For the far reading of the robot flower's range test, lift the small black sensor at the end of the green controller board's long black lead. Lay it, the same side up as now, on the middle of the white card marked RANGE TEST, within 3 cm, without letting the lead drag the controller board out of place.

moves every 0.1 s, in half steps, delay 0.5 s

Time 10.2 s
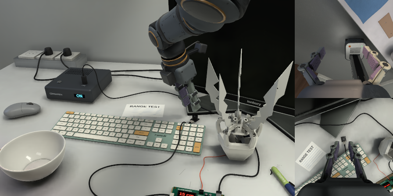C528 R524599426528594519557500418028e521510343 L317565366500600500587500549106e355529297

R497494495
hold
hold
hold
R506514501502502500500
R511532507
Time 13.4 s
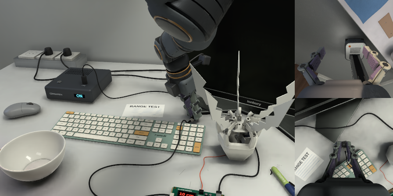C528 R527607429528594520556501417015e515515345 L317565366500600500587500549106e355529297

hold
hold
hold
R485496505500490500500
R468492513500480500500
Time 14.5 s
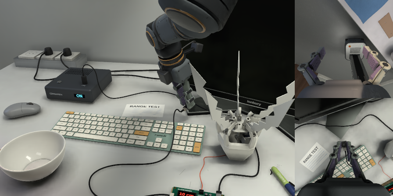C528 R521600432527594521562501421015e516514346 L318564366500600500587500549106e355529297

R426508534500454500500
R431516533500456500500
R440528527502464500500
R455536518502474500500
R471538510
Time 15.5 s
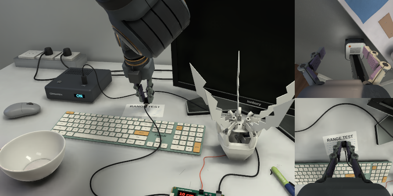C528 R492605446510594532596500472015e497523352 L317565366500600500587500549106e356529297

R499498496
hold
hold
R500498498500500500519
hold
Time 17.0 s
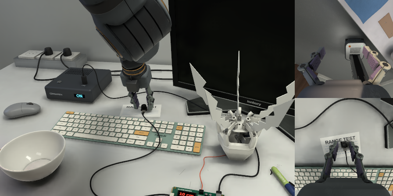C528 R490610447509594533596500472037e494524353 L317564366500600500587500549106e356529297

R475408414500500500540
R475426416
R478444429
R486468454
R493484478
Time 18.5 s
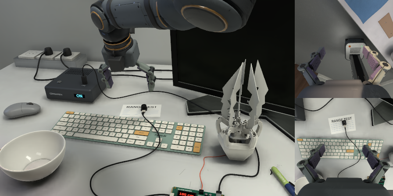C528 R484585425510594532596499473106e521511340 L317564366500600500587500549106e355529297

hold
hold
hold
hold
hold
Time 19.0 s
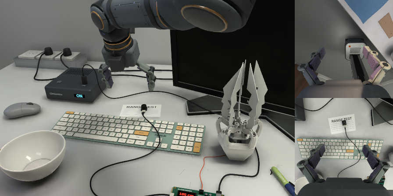C528 R484585425510594532596499473106e521511340 L317565366500600500587500549106e355529297

hold
hold
hold
hold
hold
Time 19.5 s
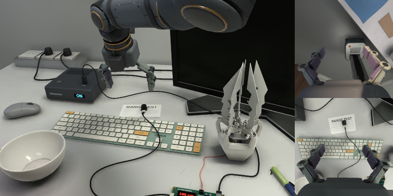C528 R484585425510594532596499473106e521511340 L317565366500600500587500549106e355529297

done
